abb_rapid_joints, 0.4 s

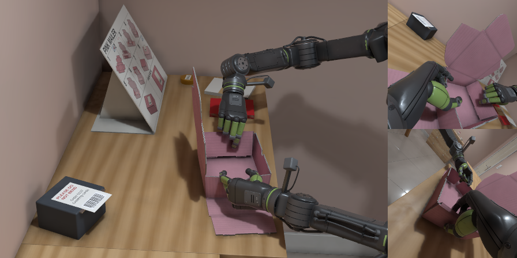R joints 59 41 -59 85 104 -61 -63, 520 -108 43, 15 22 -96, 0 98 22, 14, tips 15 23 125, 17 56 123, 6 48 69, -10 42 58, -22 41 52. L joints 34 47 -51 95 121 -13 17, 538 89 73, 5 -98 -18, -100 -6 3, 28, tips 15 -17 124, 15 -77 126, 6 -43 74, -10 -41 66, -22 -39 59. Torso joints 352. Base. Camera 747 1318 872, -7 -87 -48, -100 7 3
T_ROB_R: MoveAbsJ [58.6,40.7,-59.5,85.0,103.9,-61.3,-63.1], vmax, fine, tool0;
T_ROB_R: g_MoveTo 14.0;
T_ROB_R: Set_thumb [14.9,23.1,125.0];
T_ROB_R: Set_index [17.0,55.8,122.7];
T_ROB_R: Set_middle [6.1,48.5,69.5];
T_ROB_R: Set_ring [-9.8,41.6,57.5];
T_ROB_R: Set_little [-21.6,41.4,52.1];
T_ROB_L: MoveAbsJ [34.2,46.6,-51.2,95.2,121.1,-13.5,17.2], vmax, fine, tool0;
T_ROB_L: g_MoveTo 28.5;
T_ROB_L: Set_thumb [15.1,-16.9,124.4];
T_ROB_L: Set_index [14.7,-77.5,125.6];
T_ROB_L: Set_middle [6.4,-43.4,74.3];
T_ROB_L: Set_ring [-9.8,-40.6,65.8];
T_ROB_L: Set_little [-21.6,-39.3,59.5];
Set_torso [352.0];
Set_base [0.0,0.0,0.0];

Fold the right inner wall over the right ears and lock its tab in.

T_ROB_R: MoveAbsJ [57.9,40.1,-60.5,84.0,102.3,-60.9,-63.7], vmax, fine, tool0;
T_ROB_R: g_MoveTo 0.0;
T_ROB_R: Set_thumb [16.8,41.1,120.9];
T_ROB_R: Set_index [17.5,53.2,122.2];
T_ROB_R: Set_middle [6.0,48.4,67.8];
T_ROB_R: Set_ring [-10.8,42.8,55.9];
T_ROB_R: Set_little [-21.2,42.1,50.6];
T_ROB_L: MoveAbsJ [34.3,46.3,-51.4,94.7,121.2,-13.7,17.4], vmax, fine, tool0;
T_ROB_L: g_MoveTo 28.0;
T_ROB_L: Set_thumb [15.0,-16.8,124.4];
T_ROB_L: Set_index [14.0,-77.2,125.7];
T_ROB_L: Set_middle [6.4,-43.4,74.7];
T_ROB_L: Set_ring [-9.8,-40.6,65.0];
T_ROB_L: Set_little [-21.4,-39.4,59.6];
Set_base [0.0,0.1,0.0];
